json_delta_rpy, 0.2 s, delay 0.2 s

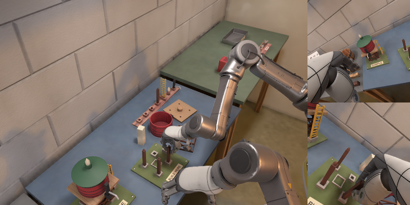R 673 -31 101, 5 -2 -100, 93 -36 5, 4, tips 16 38 133, 17 66 135, 7 49 68, -12 46 61. L 556 302 330, 0 0 -100, -100 0 0, 104, tips 9 10 133, 25 -112 135, 6 -113 135, -11 -113 131. Base. Camera 558 682 969, 19 -74 -64, -97 -24 -1

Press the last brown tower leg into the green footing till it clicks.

{"right": {"position": {"x": 0.2, "y": -0.1, "z": 0.9}, "grip": 0.16, "index": {"index_x": -0.1, "index_y": -2.0, "index_z": 0.7}, "middle": {"middle_x": 0.0, "middle_y": -1.6, "middle_z": 5.3}, "ring": {"ring_x": 0.0, "ring_y": 0.1, "ring_z": 1.7}}}
